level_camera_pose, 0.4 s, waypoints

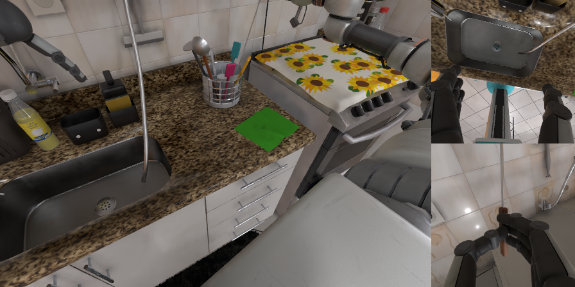R 175 127 807, -78 -5 63, -61 -19 -77, 0, tips 0 -2 138, 23 0 141, 0 12 146, -23 10 145. L -345 217 354, 0 100 0, 79 0 61, 126, tips 0 76 145, 23 -74 147, 0 -74 147, -23 -74 147. Camera 533, 0 73 68, 100 0 0
R544532452422495563439481423000t500500500i500500500m500500500r500500500 L414554339500600500579500561126t500500500i500500500m500500500r500500500

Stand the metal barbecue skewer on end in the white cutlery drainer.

R543551450424491564439478424000t500511493m500486493r500489495
